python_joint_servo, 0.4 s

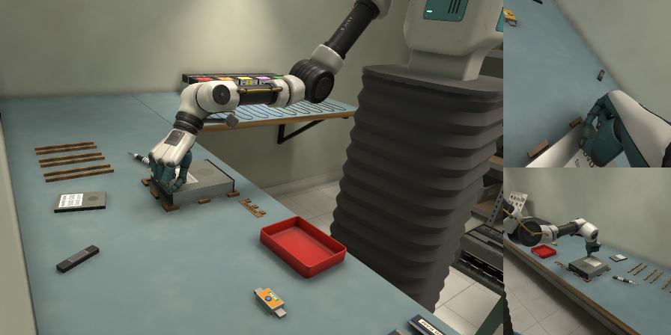R joints 27 12 64 30 -56 -32, 582 -287 837, 5 2 -100, 93 36 5, 0, tips 17 38 106, 19 53 108, 6 44 64, -10 41 58, -21 39 54. Torso joints 456. Base. Camera 978 338 1226, -66 -64 -40, -72 68 9
arm.servo_j([0.463, 0.205, 1.121, 0.528, -0.973, -0.560])
arm.gripper.move(0.000)
arm.move_thumb(0.017, 0.038, 0.106)
arm.move_index(0.019, 0.053, 0.108)
arm.move_middle(0.006, 0.044, 0.064)
arm.move_ring(-0.010, 0.041, 0.058)
arm.move_little(-0.021, 0.039, 0.054)
torso.move(0.456)
base.move(0.000, 0.000, 0.000)

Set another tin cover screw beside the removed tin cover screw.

arm.servo_j([0.456, 0.210, 1.164, 0.522, -1.004, -0.539])
arm.move_thumb(0.018, 0.042, 0.105)
arm.move_index(0.020, 0.049, 0.106)
arm.move_ring(-0.010, 0.041, 0.059)
arm.move_little(-0.021, 0.038, 0.054)
